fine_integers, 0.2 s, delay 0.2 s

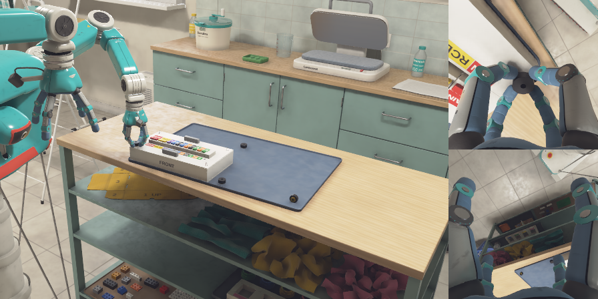R 391 -150 367, 0 0 -100, 0 100 0, 126, tips 0 -73 123, 72 0 123, 0 72 123, -72 0 123. L 285 429 72, 0 0 -100, -18 -98 0, 23, tips 0 19 122, 18 0 122, 0 -18 123, -19 0 123. Base. Camera 969 -1023 756, -22 89 -40, 97 26 4
39149,-14972,36690,9,-31404,0,12610,0,-7257,12321,7239,0,12327,0,7239,12327,-7238,0,12328,28522,42883,7178,31264,-2902,-16,2335,0,1854,12152,1789,0,12216,0,-1822,12255,-1865,0,12258,0,0,0

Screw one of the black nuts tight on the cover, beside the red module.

39139,-14967,36700,8,-31410,-1,12610,0,-7253,12323,7235,0,12329,0,7235,12329,-7235,0,12329,28528,42906,8508,31274,-2795,-35,3760,0,2454,12252,2489,0,12216,0,-2673,12235,-2465,0,12258,-14,2,-2
